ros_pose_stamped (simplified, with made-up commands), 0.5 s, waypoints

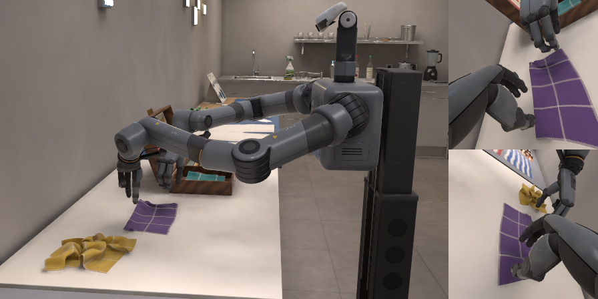R 580 -56 942, 1 1 -100, 44 90 1, 47, tips 17 15 123, 26 78 124, 6 79 125, -13 40 66. L 678 99 944, -1 -1 -100, -33 94 -1, 47, tips 16 -15 123, 26 -79 125, 6 -79 124, -13 -40 66. Base. Camera 372 1586 1415, 2 -98 -21, -100 -3 1
right_pose: {position: {x: 0.5802, y: -0.0556, z: 0.9416}, orientation: {x: 0.224, y: 0.975, z: 0.005, w: 0.002}}
right_gripper: {position: 0.0471}
right_thumb: {thumb_x: 0.0166, thumb_y: 0.0151, thumb_z: 0.1233}
right_index: {index_x: 0.0264, index_y: 0.0784, index_z: 0.1243}
right_middle: {middle_x: 0.0056, middle_y: 0.0789, middle_z: 0.1246}
right_ring: {ring_x: -0.0131, ring_y: 0.0405, ring_z: 0.0663}
left_pose: {position: {x: 0.6782, y: 0.0985, z: 0.9438}, orientation: {x: 0.167, y: -0.986, z: 0.005, w: 0.004}}
left_gripper: {position: 0.0470}
left_thumb: {thumb_x: 0.0164, thumb_y: -0.0152, thumb_z: 0.1234}
left_index: {index_x: 0.0264, index_y: -0.0786, index_z: 0.1248}
left_middle: {middle_x: 0.0056, middle_y: -0.0788, middle_z: 0.1242}
left_ring: {ring_x: -0.0131, ring_y: -0.0404, ring_z: 0.0664}
base: {forward: 0.0000, left: 0.0000, turn_left: 0.000}

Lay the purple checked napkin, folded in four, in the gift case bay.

right_pose: {position: {x: 0.5800, y: 0.0164, z: 0.9027}, orientation: {x: 0.054, y: 0.999, z: 0.004, w: 0.002}}
right_gripper: {position: 0.0469}
right_thumb: {thumb_x: 0.0168, thumb_y: 0.0154, thumb_z: 0.1233}
right_index: {index_x: 0.0263, index_y: 0.0783, index_z: 0.1243}
right_ring: {ring_x: -0.0133, ring_y: 0.0408, ring_z: 0.0670}
left_pose: {position: {x: 0.6798, y: 0.0325, z: 0.9037}, orientation: {x: 0.000, y: -1.000, z: 0.006, w: 0.004}}
left_thumb: {thumb_x: 0.0165, thumb_y: -0.0157, thumb_z: 0.1234}
left_index: {index_x: 0.0264, index_y: -0.0788, index_z: 0.1248}
left_middle: {middle_x: 0.0056, middle_y: -0.0787, middle_z: 0.1242}
left_ring: {ring_x: -0.0132, ring_y: -0.0404, ring_z: 0.0665}
